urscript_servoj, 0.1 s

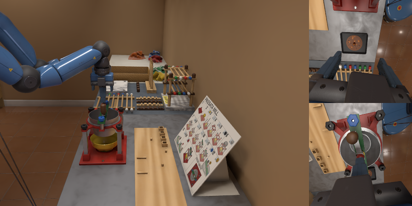R joints -32 37 72 0 -110 129, 554 85 271, 0 0 -100, -99 12 0, 0. L joints 14 24 89 0 -113 -119, 552 336 240, 0 0 -100, -97 25 0, 93. Torso joints 825. Base. Camera 553 -977 683, 21 90 -37, 98 -21 4
servoj([-0.5647, 0.6513, 1.2629, -0.0005, -1.9123, 2.2547]) # right
rq_move(255) # right
servoj([0.2480, 0.4200, 1.5543, -0.0022, -1.9765, -2.0753]) # left
rq_move(3) # left
set_torso([0.825])
set_base([0.000, 0.000, 0.0000])

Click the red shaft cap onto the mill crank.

servoj([-0.5660, 0.6450, 1.2490, 0.0009, -1.8908, 2.2564]) # right
servoj([0.2490, 0.4193, 1.5555, -0.0016, -1.9767, -2.0761]) # left
set_base([0.000, 0.000, -0.0002])
